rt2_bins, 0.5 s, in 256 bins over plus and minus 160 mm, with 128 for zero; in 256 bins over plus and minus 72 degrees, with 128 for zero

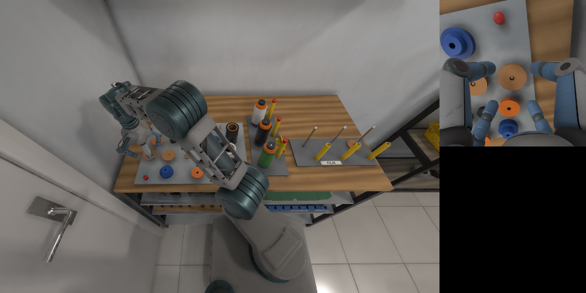R 418 493 70, 0 0 -100, 80 60 0, 80, tips 0 -49 158, 49 0 157, 0 50 158, -50 0 157. Base. Head 2 55. Camera 12 165 686, 57 2 -82, 3 -100 0

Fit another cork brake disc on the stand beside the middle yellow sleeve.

0 128 128 100 128 128 128 159 128 134 128 124 128 128 128 124 128 132 128 128 128 128 128 128 128
